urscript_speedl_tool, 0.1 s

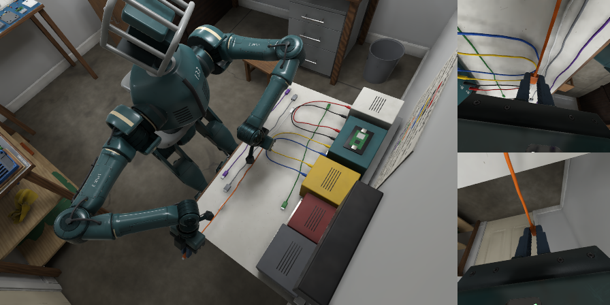R -287 908 134, -26 88 -39, 82 -1 -58, 11. L 11 910 544, 28 89 36, -81 2 59, 15. Base. Camera 982, -14 86 48, 99 15 0

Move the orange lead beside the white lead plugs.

speedl(in_tool([0.183, -0.077, -0.072, 0.00, 0.00, 0.00]), a=5) # right
rq_move(255) # right
speedl(in_tool([-0.168, 0.079, 0.106, 0.00, 0.00, 0.00]), a=5) # left
rq_move(255) # left
set_base([0.000, 0.000, 0.00])
